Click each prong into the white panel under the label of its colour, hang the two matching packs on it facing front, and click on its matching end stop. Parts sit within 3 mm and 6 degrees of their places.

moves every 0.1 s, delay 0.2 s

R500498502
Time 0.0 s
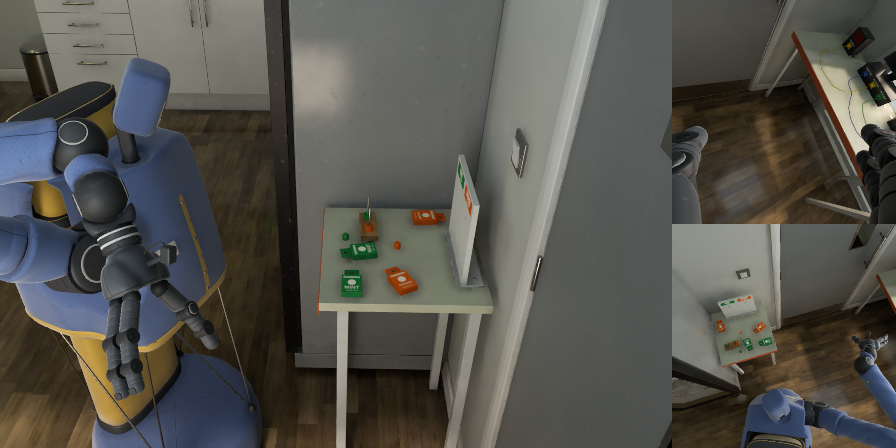C534 R444662412542573446457464418152t500408677i515590678m485590678e302603442

hold
R499495502e498501497
R499492501e497497497
R499488502e498493496
R500485502e498490496
R500482502e498487497
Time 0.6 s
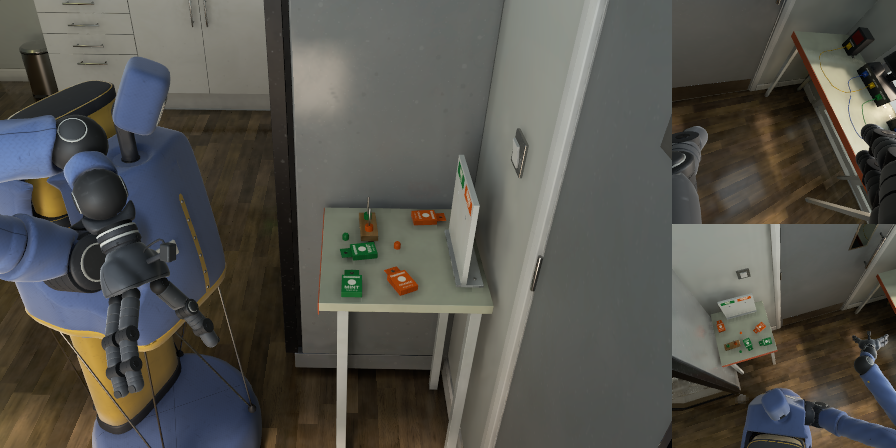C534 R444661412542573446457464417152t500408677i515590678m485590678e302601442

R499479501e498484497
R499477502e498482497
R500474502e498481498
R500472502e498481499
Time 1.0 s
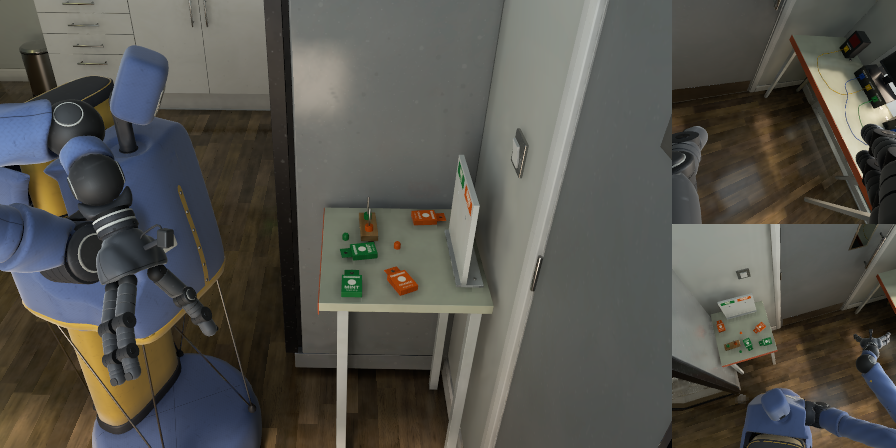C534 R444654412542573446457464417152t500408677i515590678m485590678e302594442

R499474501e497482498
R499477501e498483496
R500477501e498483496
R500478502e498483497
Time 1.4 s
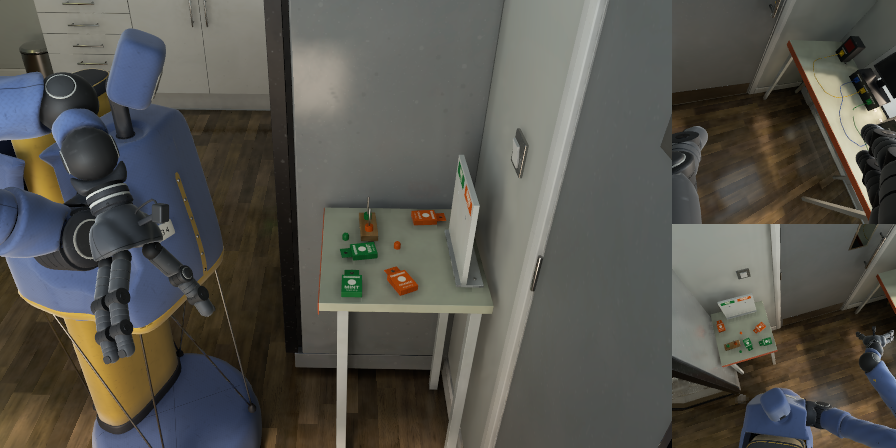C534 R444643412542573446457464417152t500408677i515590678m485590678e301585443

R500478502e498483497
R499478502e498483497
R499478502e498483496
R499478502e498483496
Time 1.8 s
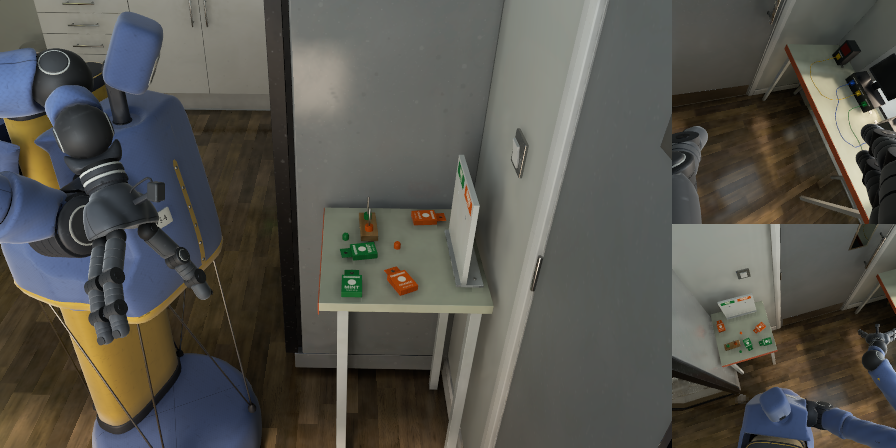C534 R444634412542573446457464417152t500408677i515590678m485590678e302576443

R500476502e498482497
R500477502e498483497
R499478502e498484497
R499479501e497484496
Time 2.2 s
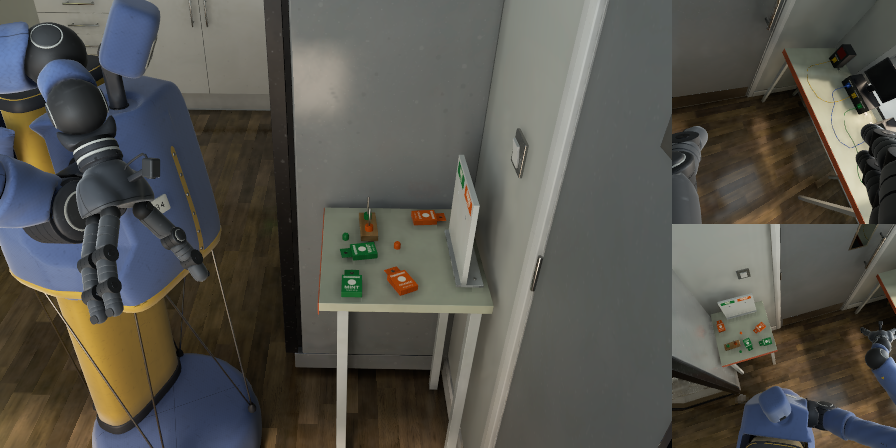C534 R444625412542573446457464417152t500408677i515590678m485590678e302567443

R499479501e498483496
R500477502e498482497
R500477503e498483497
R499478502e498484497
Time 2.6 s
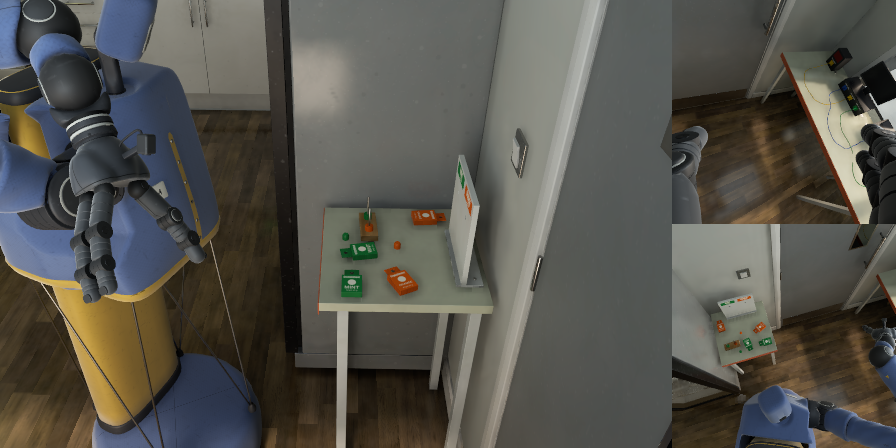C534 R444616412542573446457464417152t500408677i515590678m485590678e301558443

R499478502e497484496
R499478502e498483496
R500477502e498482496
R500477502e498482496
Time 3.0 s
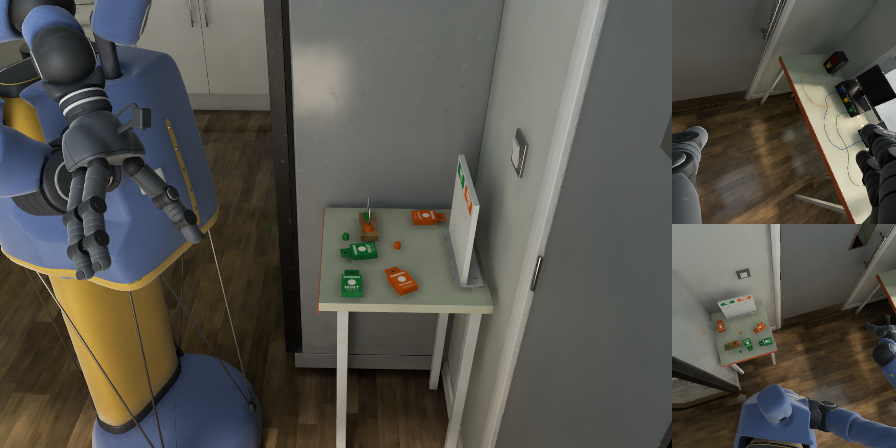C534 R444607412542573446457464417152t500408677i515590678m485590678e301549443

R500476502e498482497
R499478502e497483496
R499478502e497483496
R499477502e497483496
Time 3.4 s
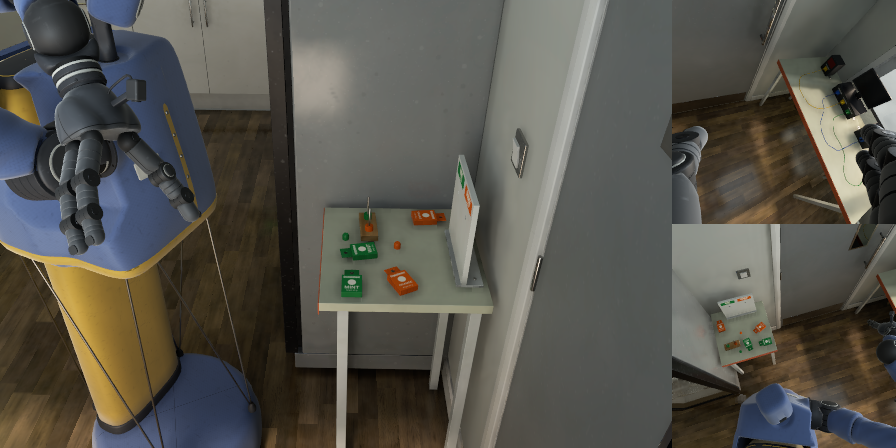C534 R444598412542573446457464417152t500408677i515590678m485590678e302539443

R499477502e498483497
R500477502e498483497
R500477502e498484496
R499478502e497484496
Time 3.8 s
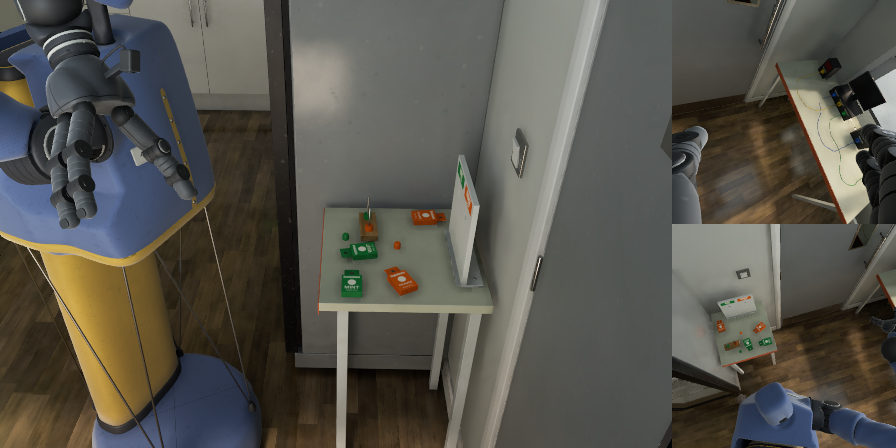C534 R444589412542573446457464417152t500408677i515590678m485590678e302530443

R499478502e497484496
R499478502e497484496
R500478502e498483497
R500477502e498483497
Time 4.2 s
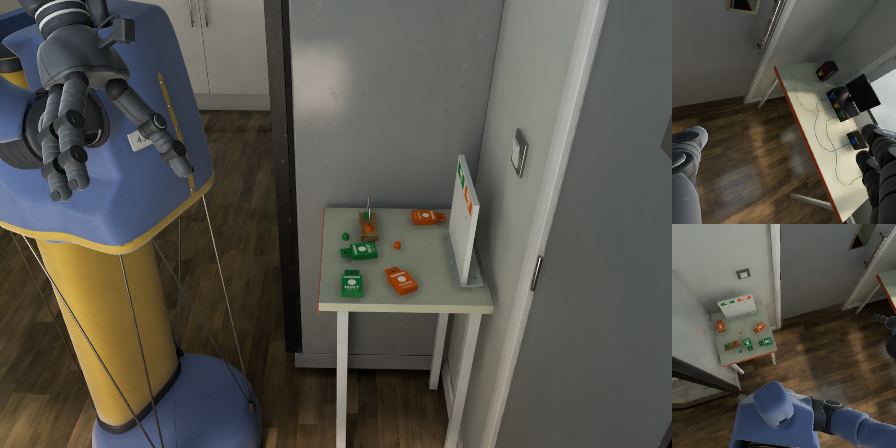C534 R444580412542573446457464417152t500408677i515590678m485590678e302521443

R499478502e497484496
R499479502e497484495
R499480502e497484495
R499482502e498485494
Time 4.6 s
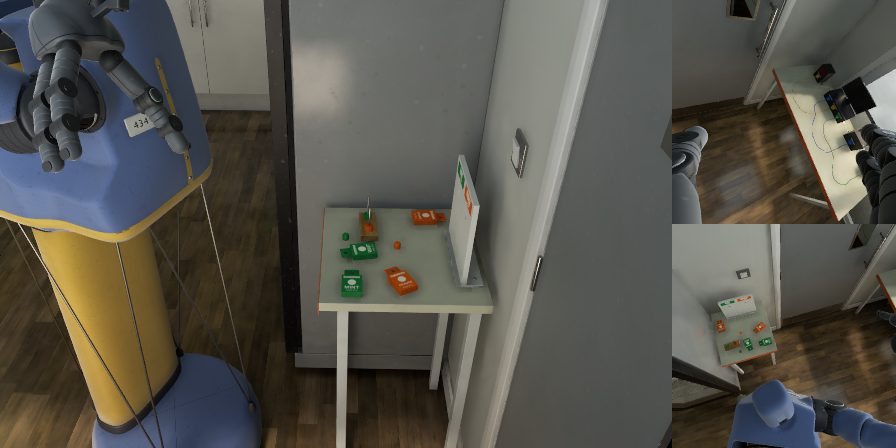C534 R444571412542573446457464417152t500408677i515590678m485590678e302512443

R499485502e498488494
R500489503e498493496
R500492503e497498497
Re497502497
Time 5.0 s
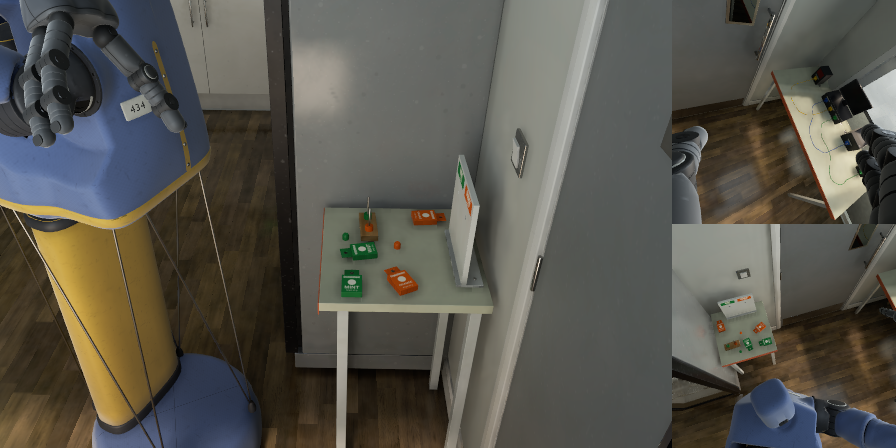C534 R444564412542573446457464418152t500408677i515590678m485590678e302504442

R499496502
hold
hold
hold
B497503501
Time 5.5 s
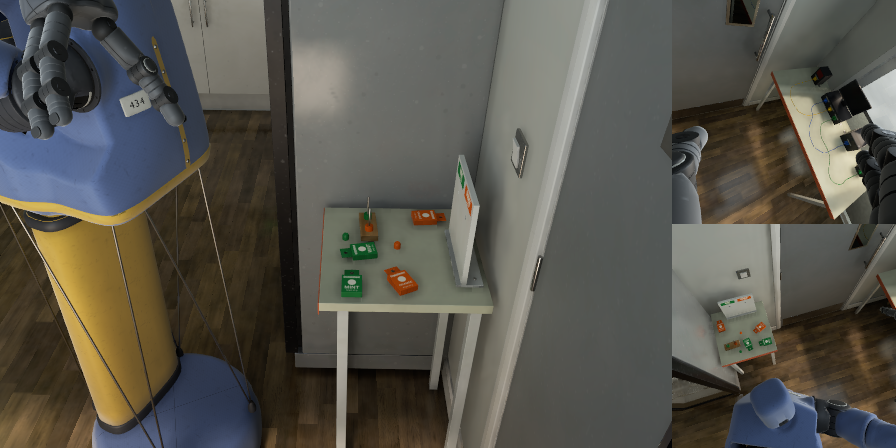C534 R444562412542573446457464417152t500408677i515590678m485590678e302503443

B491511504
B484520507
B477528509
B471535511
B465542514
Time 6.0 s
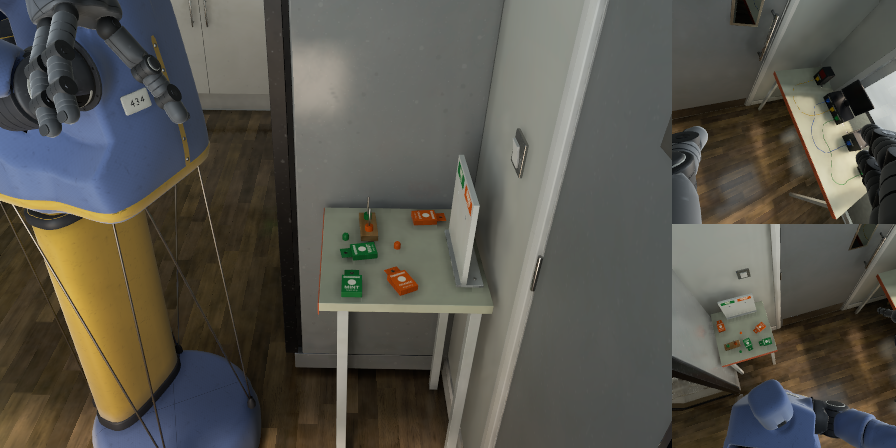C534 R445563417543573447458464417152t500408677i515590678m485590678e302502448

B460547516
B458550516
B458551517
B457552517
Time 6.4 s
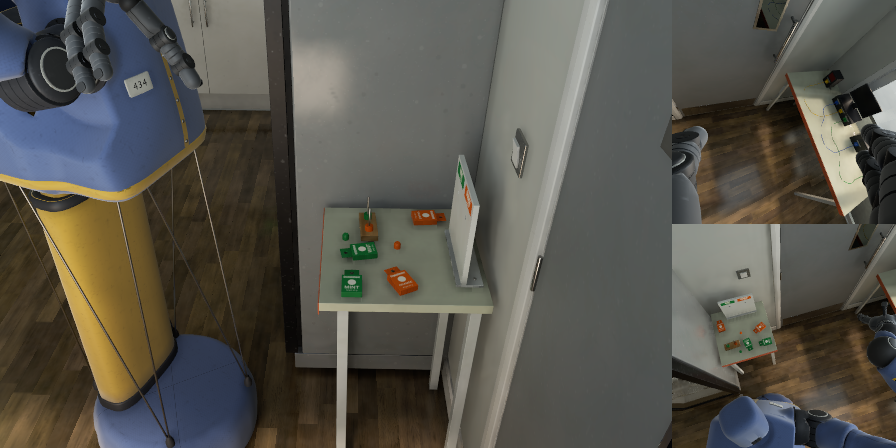C534 R445562444545573448461464415152t500408677i515590678m485590678e301502467

B459549516
B462546515
B466541513
B471535511
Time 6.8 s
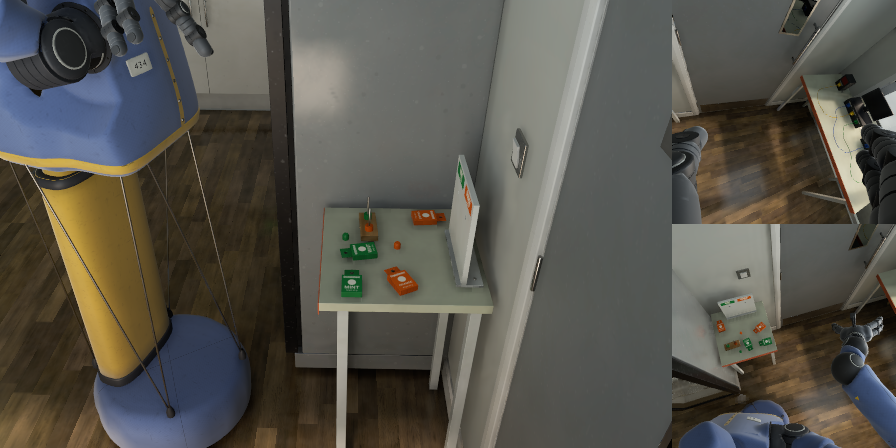C534 R444562474547573450465464414152t500408677i515590678m485590678e299503490

B478526509
B485518506
B493509503
hold
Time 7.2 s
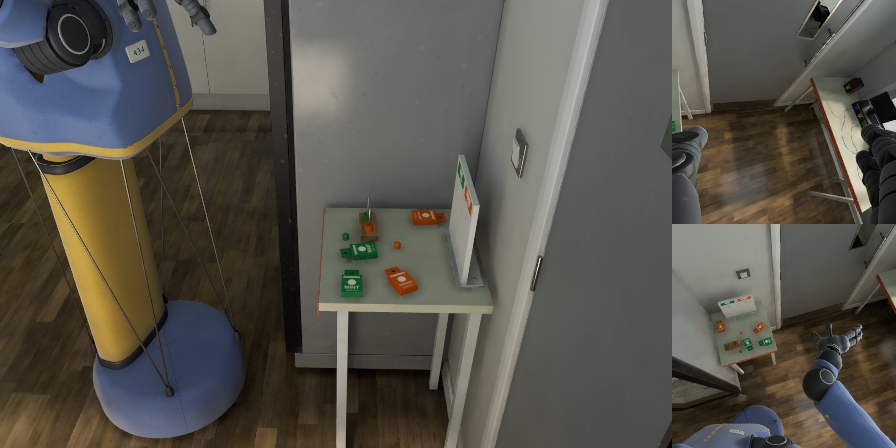C534 R442562496549573452468464413152t500408677i515590678m485590678e297503506

hold
hold
hold
hold
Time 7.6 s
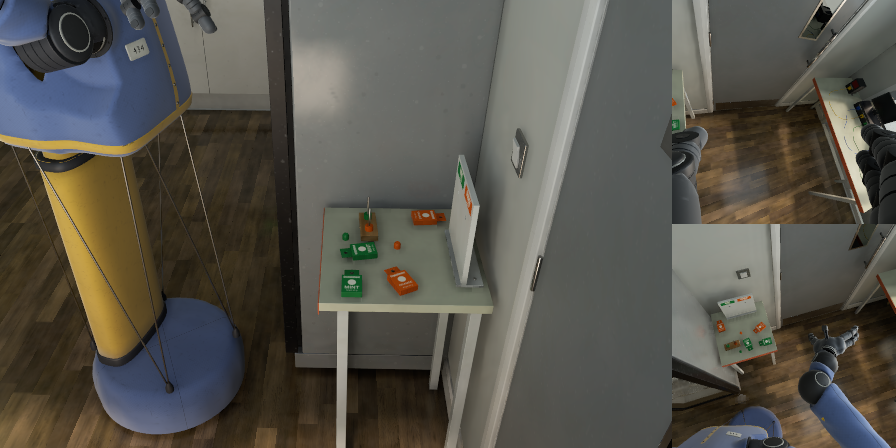C534 R442563498549573452468464412152t500408677i515590678m485590678e297503508

hold
hold
hold
hold
